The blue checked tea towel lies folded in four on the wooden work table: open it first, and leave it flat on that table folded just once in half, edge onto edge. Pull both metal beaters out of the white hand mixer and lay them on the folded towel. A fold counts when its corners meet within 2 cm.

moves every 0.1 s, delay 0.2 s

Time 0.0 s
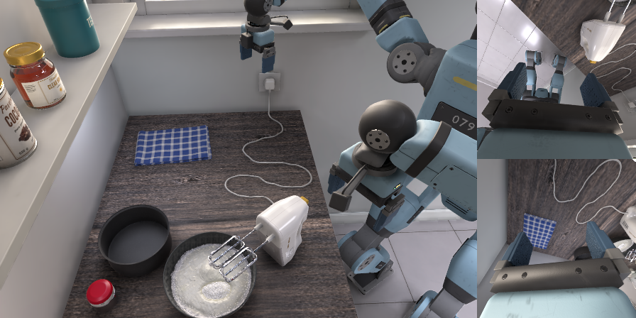C544 R510630487500600500559500419094e584567553 L549625346500600500442500581094e630600290

hold
R500498500 L500498500
R500494500e500494500 L500494500e500494500
R500488500e500487500 L500488500e500487500
R500482500e500482500 L500482500e500482500
R501478500e500480500 L501478500e500480500
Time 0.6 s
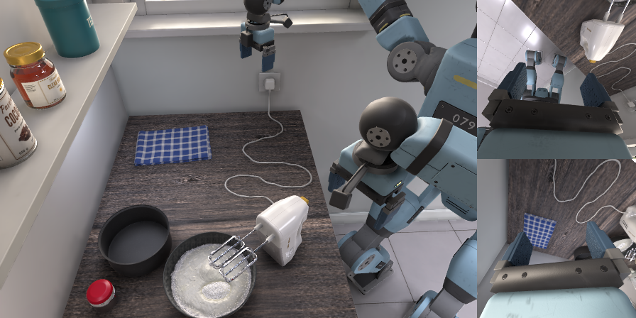C544 R510628487500600500559500419094e584566553 L549623346500600500442500581094e630599290

R500475500e501478500 L500475500e500477501
R500476500e501479500 L500476500e500478501
R500479500e500480500 L500479500e500480500
R500480500e500480500 L500481500e500480500
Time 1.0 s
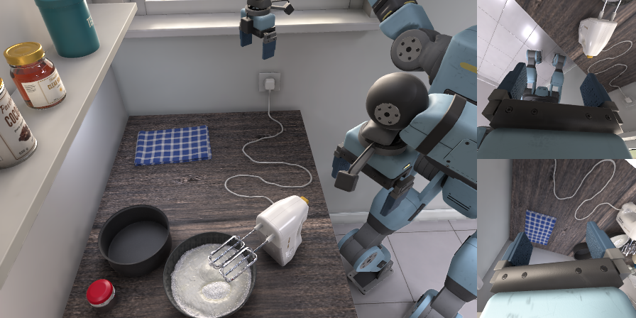C544 R510617487500600500559500419094e585558553 L549613346500600500442500581094e630590290

R500482500e500480500 L500482500e500480500
R500482500e500481500 L500481500e500481500
R500480500e500481500 L500480500e500481500
R500481500e500481500 L500481500e500481500
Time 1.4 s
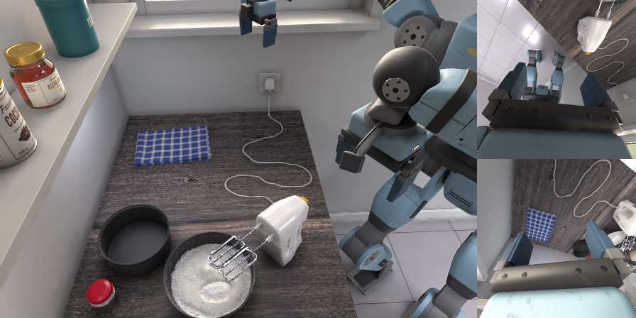C544 R510609487500600500559500419094e585549553 L549604346500600500442500581094e630581290

R500482500e500481500 L500482500e500481500
R500482500e500481500 L500482500e500481500
R500482500e500481500 L500482500e500482500
R500482500e500482500 L500482500e500482500
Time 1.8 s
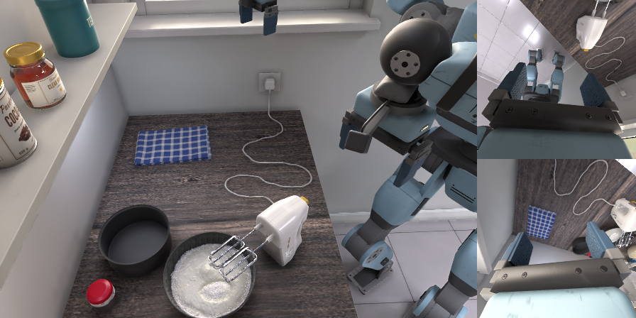C544 R510601487500600500559500419094e585540553 L549596346500600500442500581094e630572290

R500482500e500482500 L500482500e500482500
R500482500e500482500 L500482500e500482500
R500483500e499482500 L500483500e500483499
R500487500e498482501 L500487500e500484499
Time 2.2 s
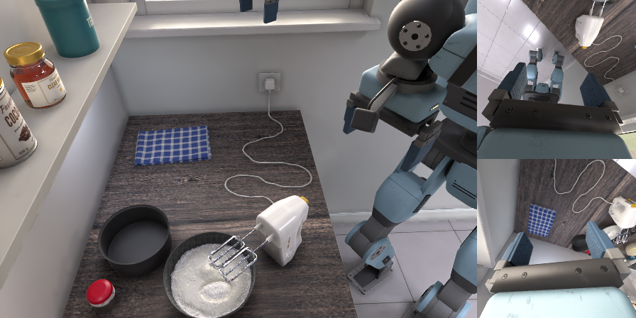C544 R510592487500600500559500419094e585532553 L549587346500600500442500581094e630564290

R500494500e499489500 L500494500
hold
hold
hold
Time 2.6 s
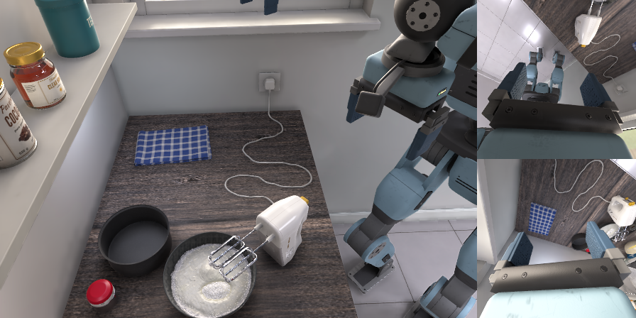C544 R511587487500600500559500419094e584525553 L550583346500600500442500581094e630557290

hold
hold
R499499499 L500499500
R495501497500498502500
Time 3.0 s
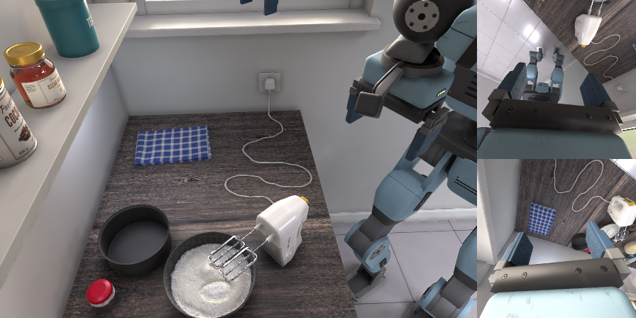C544 R510587487500600500559500419094e584525553 L549583346500600500442500581094e630558290

R488505492500494505500e490510502
R481509487499491509500e483517503
R474511481499488512500e478523503
R468511476498485515500e474530503
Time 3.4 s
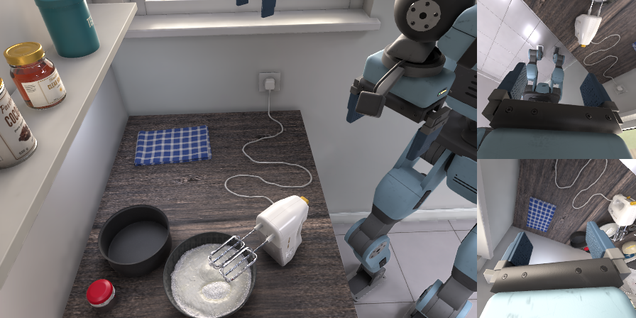C544 R507589485494600500563503423094e582527553 L550583346500600500442500581094e630558290

R465510472497484518500e473536503
R463508469496484521500e473542503
R462505469494484523500e475547503
R463502471494485524500e478550503
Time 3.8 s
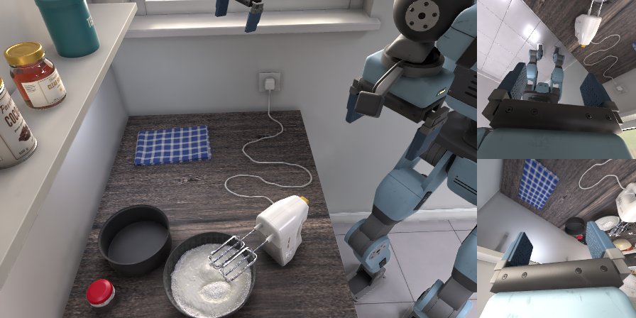C544 R492593474471595493577519438094e571540554 L549583346500600500442500581094e630558290

R465498475494487524500e482551503
R469495481494489523500e486551501
R473493487495492522500e492549503
R478493492495494520500e495543501
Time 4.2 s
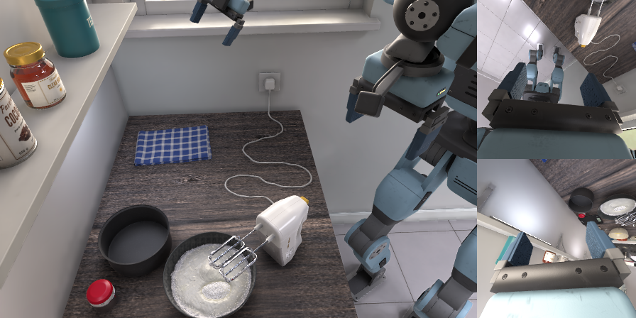C544 R476594462443579476578542453094e561560555 L549583346500600500442500581094e630557290

R483493497496496516500e497537501
R487494500498498512500e499529500
R492496500499499508500e499518499
R497499500e500509500 Le500501500
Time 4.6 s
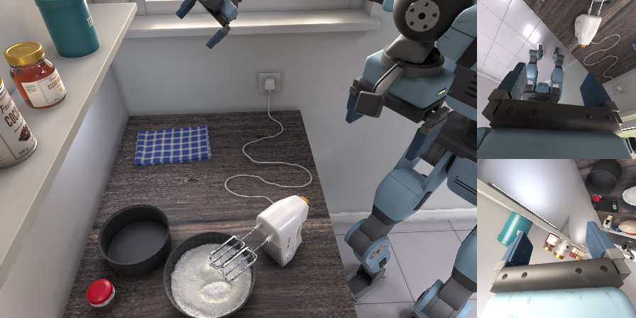C544 R467591460427560467568559456094e558579556 L549583346500600500442500581094e630558290

Re500503500
R500499500500500501500e501500500 Le500498500
hold
hold
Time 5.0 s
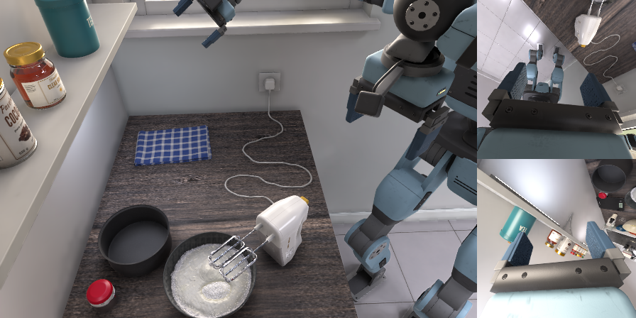C544 R466590460424556466565562456094e558584556 L549583346500600500442500581094e630558290

R499500500
R498500500500500501500
R495501501501499503500
R492502502501499504500
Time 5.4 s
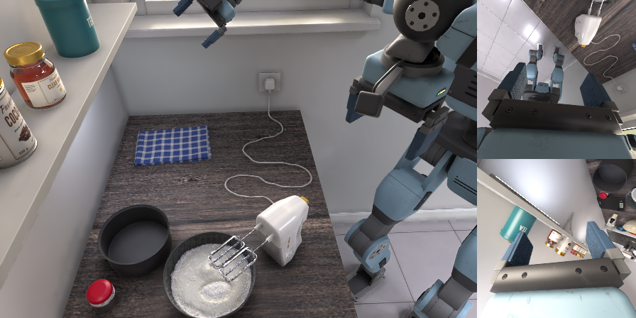C544 R466590460423555466564563456094e558583556 L549583346500600500442500581094e630557290

R488503503502498506500e500506500
R485504504504498509500e499509499
R483505504505497511500e500508500
R482506503506496513500e499507499
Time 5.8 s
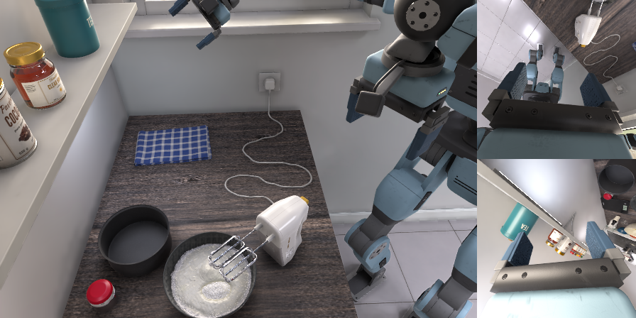C544 R461591461420550466560569460094e558584556 L549583346500600500442500581094e630557290

R480507502507495514500e498507498
R480508500509494515500e497509497
R481510498511493517500e496509496
R483513496513491518500e496511495
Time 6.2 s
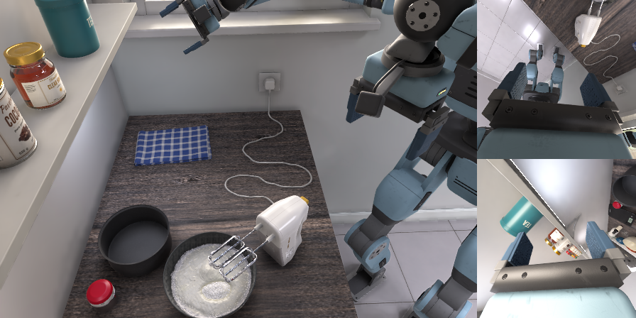C544 R453594462414536465547584472094e557588555 L549583346500600500442500581094e630558290

R484516493515489518500e496511495
R487520489516487519500e494510493
R491522485518485519500e493507493
R495526481521483519500e493508492
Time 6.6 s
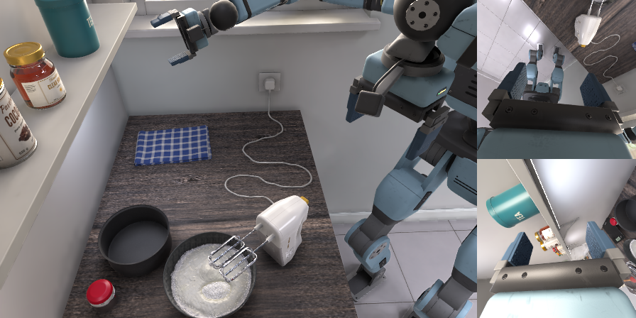C544 R446599461412523459528596493094e555592553 L549583346500600500442500581094e630557290

R499530478523482519500e491508490
R503536476524480519500e490506489
R507541475525477518500
R511545476527476517500
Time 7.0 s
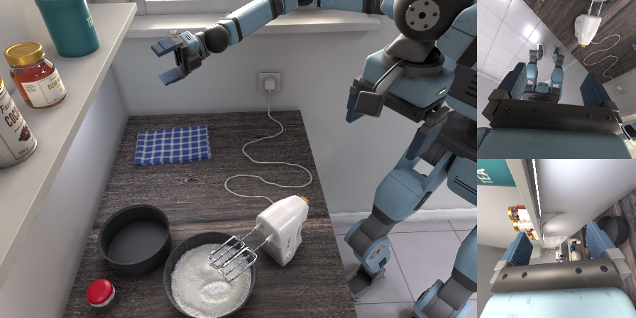C544 R444613451421513440491594532094e552596549 L549583346500600500442500581094e630557290

R515549478528475516500
R517553483529474515500
R518555489530473514500
R519556496531473512500
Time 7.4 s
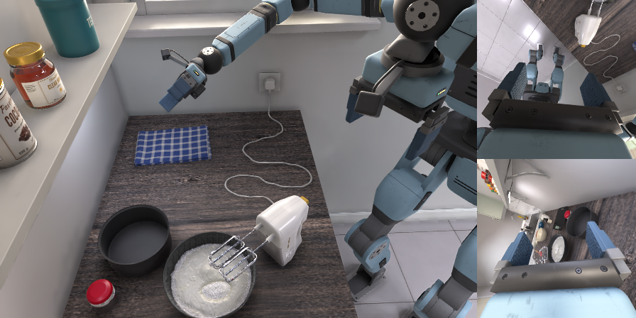C544 R449634440443525422452567557094e547598543 L549583346500600500442500581094e630557290

R518555505531473510500e489496487
R516553513531473508500e489493487
R513549521531474507500e489492487
R510544528530476506500e490492488
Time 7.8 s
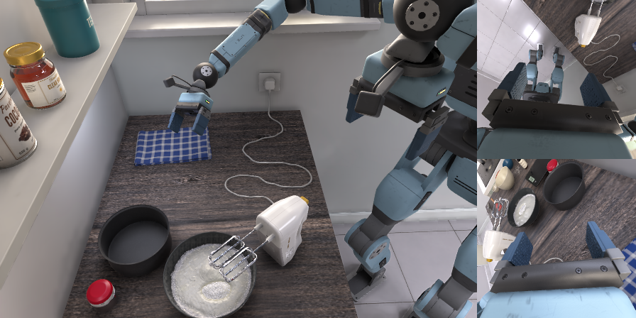C544 R456656439467552421423533554094e542598538 L549583346500600500442500581094e630557290

R507538534529478505500e492491490
R504531538527480503500e492491490
R501524539526482502500e492491490
R499517539525485501500e494491492
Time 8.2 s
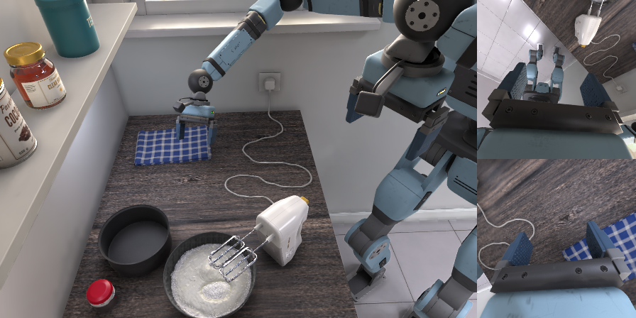C544 R461677453488584448403503526094e538594533 L549583346500600500442500581094e630557290

R497512538522487501500e495490493
R496507535519489501500e495493494
R496504530517491500500e496493494
R497502525514493500500e496495495
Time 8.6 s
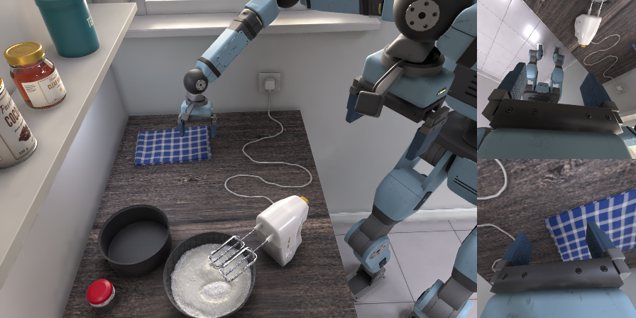C544 R461684469495597476400496505094e535590529 L549583346500600500442500581094e630557290

R497500519510495500500e498495497
R498499513507497500500
R499499507504498500500
hold
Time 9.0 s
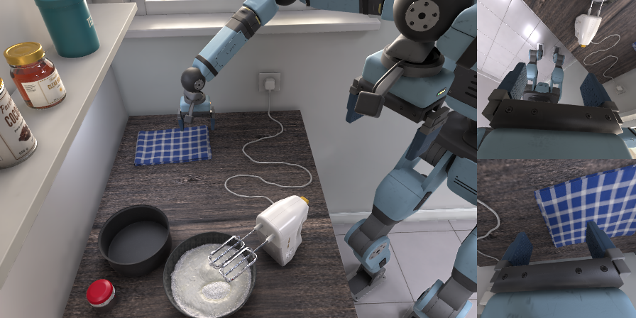C544 R459685481497600498400497492094e533587527 L549583346500600500442500581094e630557290

hold
R499510505500500500466
R499521512
R498530518
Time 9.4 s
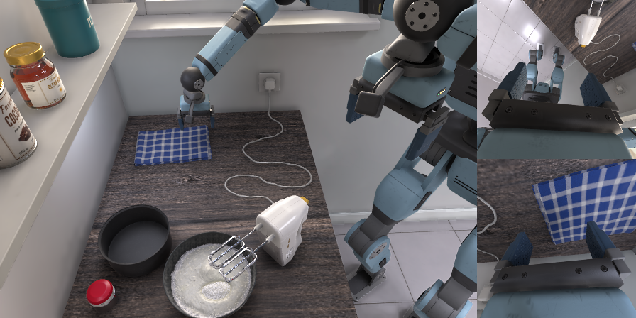C544 R459685482497600500401497490094e533587527 L549583346500600500442500581094e630557290

R498536521
R498536519
R499532514
R500525506
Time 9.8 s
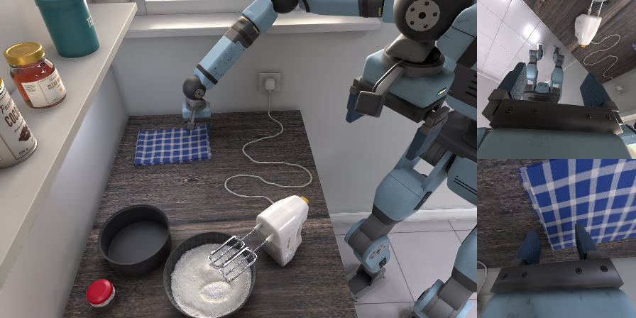C544 R458699490497600500401497490060e533593525 L549583346500600500442500581094e630557290

R500518502
R500512500
R500508500
hold
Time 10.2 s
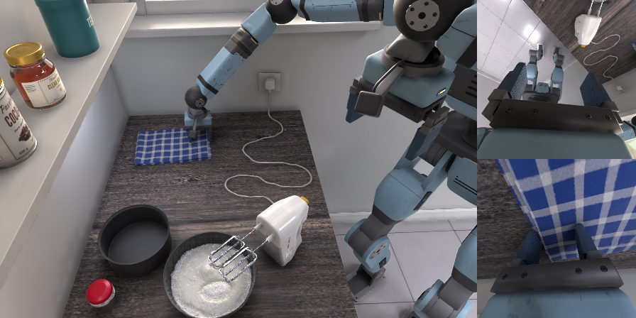C544 R458710493497600500401497490060e531599521 L549583346500600500442500581094e630557290

R500501500
hold
hold
hold
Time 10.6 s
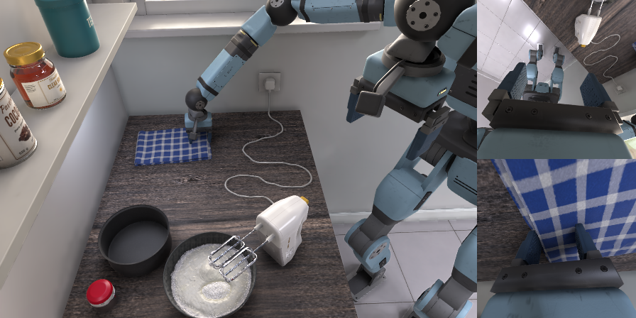C544 R458711493497600500401497490060e531601520 L550583346500600500442500581094e630557290

R500503500
R500504500
R500504500
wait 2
R500503496500503500500
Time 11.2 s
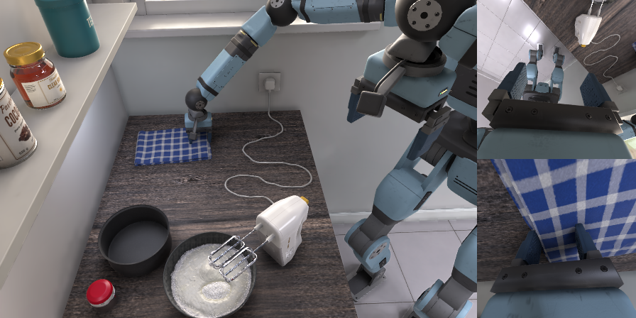C544 R458711493497600500401497490060e531601520 L550583346500600500442500581094e630557290

R501502491500508500500
R502501485500513500500e495496492
R502501481500516500500
R502501480500518501500
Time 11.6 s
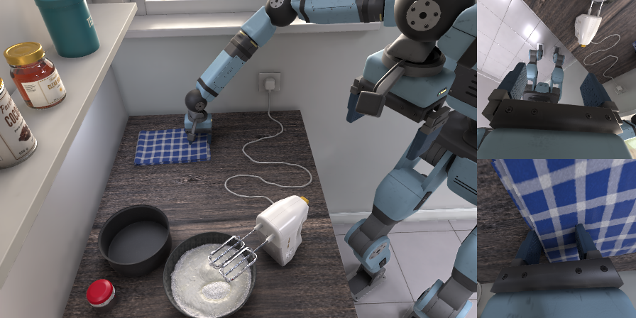C544 R458711491497600500400497499060e531601519 L550583346500600500442500581094e630557290

R502502480500518500500
R502502479500518500500
R500501480500518500500
R499502480500518500500
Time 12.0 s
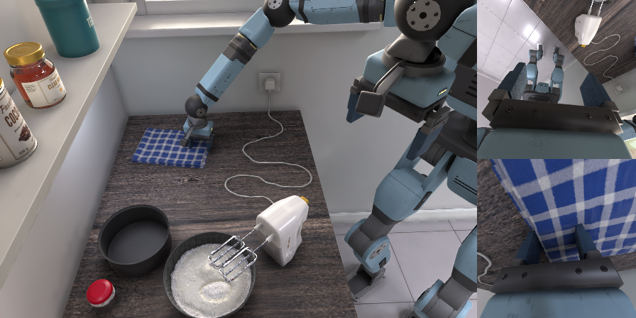C544 R459711482498600501403498525060e529600515 L550583346500600500442500581094e630557290

R498502480500519500500
R498501481500519500500
R496502481500518500500
R495502481501518500500
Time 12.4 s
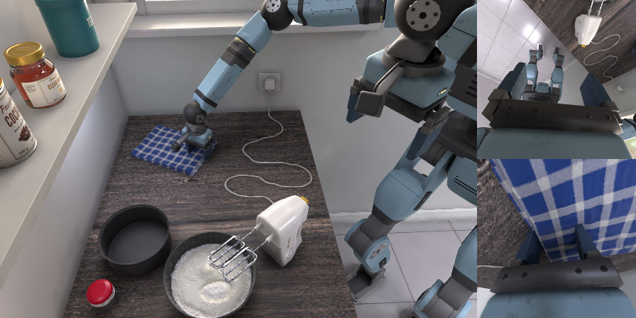C544 R459711473498600501414498552060e527600510 L550583346500600500442500581094e630557290

R495501480501518500500
R494502480500518501500
R494502480500518501500e495502480
R495502481500518500500
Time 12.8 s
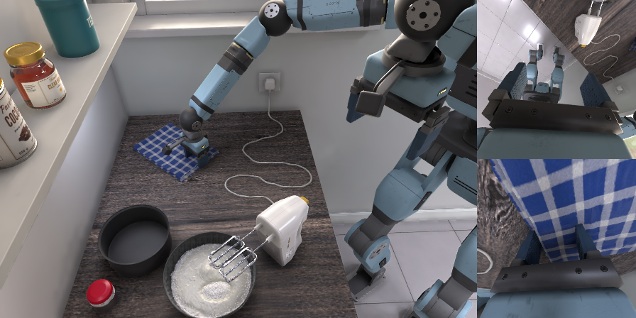C544 R456711465498600502432497573060e524601503 L550583346500600500442500581094e630557290

R494502481500518500500
R495502481500518500500
R497502480501518500500
R499502476501515500500
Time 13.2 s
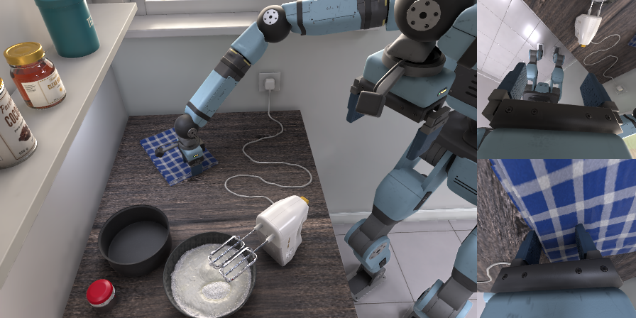C544 R454711456499600502454498589060e523602495 L550583346500600500442500581094e630557290

R501502472500511500500
R505502466500506500500
R509502460
R512502458
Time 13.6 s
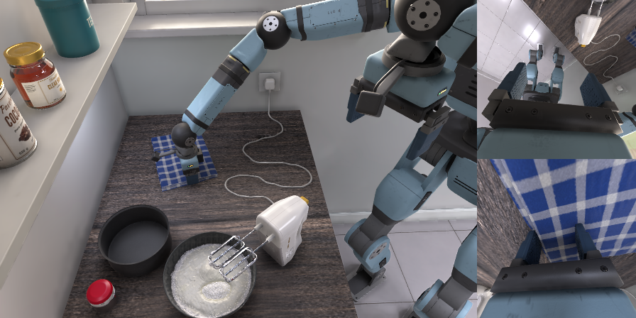C544 R454711447499600502472498596060e522604487 L550583346500600500442500581094e630557290

R514502459
R515502460e499498475
R514502462500500500500
R514502465
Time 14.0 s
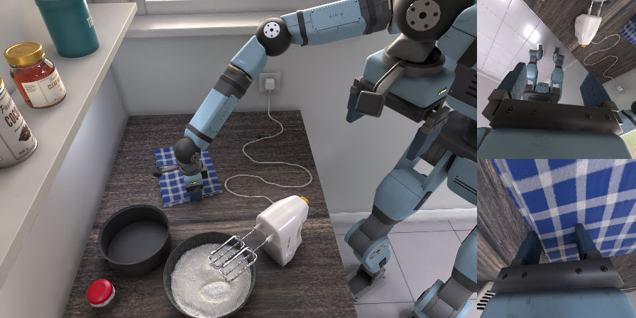C544 R459711427499600502474498597060e521604477 L550583346500600500442500581094e630557290

R514502467e502506485
R513501469e502509486
R512501471e503505485
R511501472e502504481
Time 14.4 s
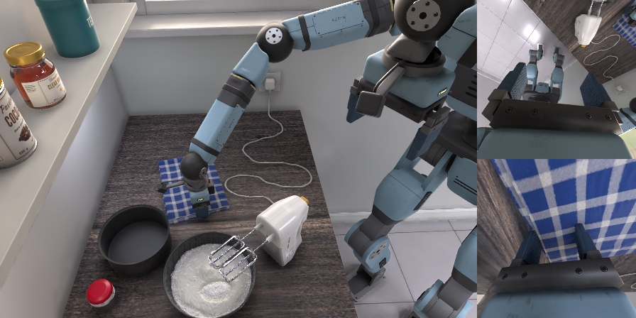C544 R465711412499600502474498597060e521604468 L550583346500600500442500581094e630557290

R510501476499500500500e502502486
R506501486e501501492
hold
hold
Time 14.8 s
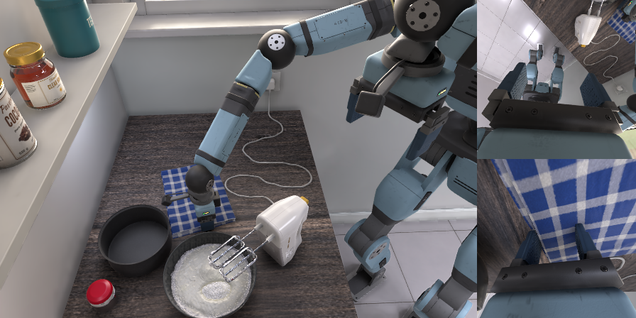C544 R469711401499600501474498597060e522606462 L550583346500600500442500581094e630557290

hold
R500501499500500499496
hold
hold
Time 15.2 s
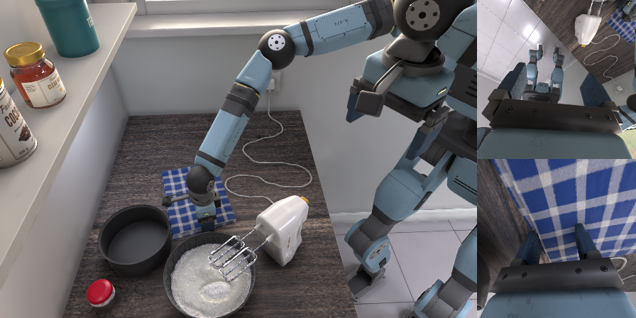C544 R469711400499600501474499597060e522606461 L550583346500600500442500581094e630557290

R500501501500500500496
hold
R499501500500500500496
hold
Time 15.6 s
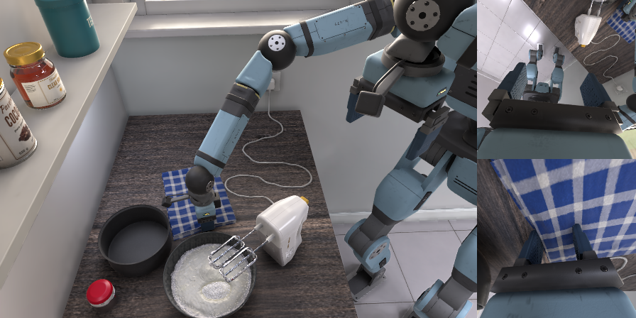C544 R469711400500600501475499597052e522606461 L549583346500600500442500581094e630557290

R500501500
hold
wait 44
R500500500497500499500
R500499500494500498500
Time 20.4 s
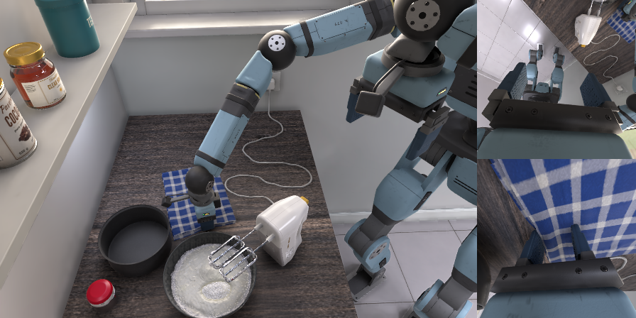C544 R469711400500600501475499597048e522606461 L549583346500600500442500581094e630557290

R500500501495500499500
hold
hold
R500501499
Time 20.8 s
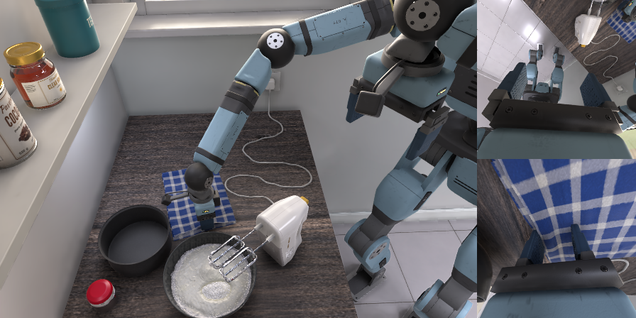C544 R469711400501600495475505597048e522606464 L549583346500600500442500581094e630557290

R500501499500500500496
hold
R500501500
R500501500499500500496
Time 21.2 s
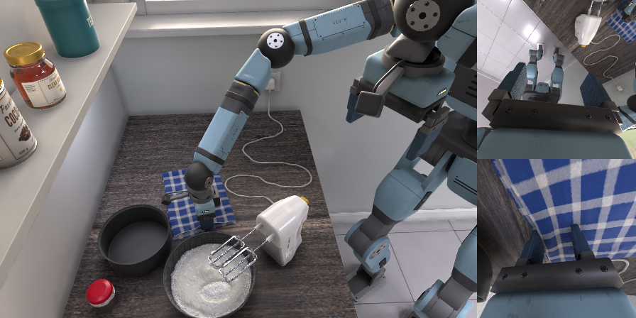C544 R469711400501600495475505597048e522606464 L549583346500600500442500581094e630557290

hold
R500501500500500499496
hold
R500501499500500500496
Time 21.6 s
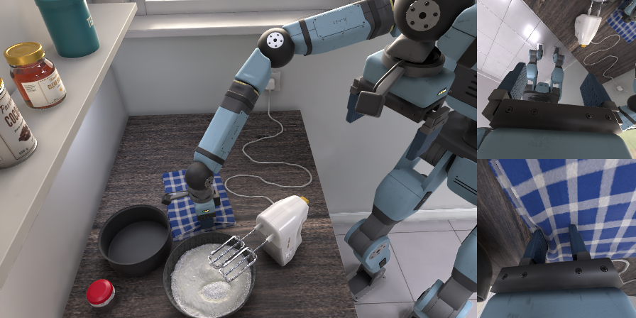C544 R469711401501600495475505597037e522606465 L550583346500600500442500581094e630557290

hold
R500500500500499500497
hold
hold
